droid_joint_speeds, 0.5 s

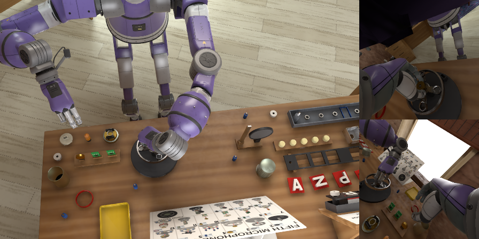R joints 69 76 -20 132 72 -70 30, 468 -245 243, 20 7 -98, 92 33 21, 36, tips 15 21 124, 24 72 125, 6 72 125, -10 40 66. L joints 112 5 -84 41 117 -98 -104, 541 -6 102, 0 0 -100, 79 61 0, 21, tips 15 -29 124, 24 -65 125, 6 -65 126, -10 -43 56. Torso joints 402. Base. Camera 988 -13 1147, -45 10 -89, 16 99 3

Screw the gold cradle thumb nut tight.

[0.00, 0.00, 0.01, 0.00, 0.01, 0.00, 0.00, 0.62, 0.000, 0.000, 0.000, 0.000, 0.000, 0.000, 0.000, 0.000, 0.000, 0.000, 0.000, 0.000, -0.02, 0.58, -0.06, 0.99, -0.05, 0.95, 1.35, 0.69, 0.001, 0.013, 0.001, 0.000, -0.011, 0.000, 0.000, -0.011, 0.000, 0.000, 0.000, 0.000, -0.002, 0.000, 0.000, 0.000]
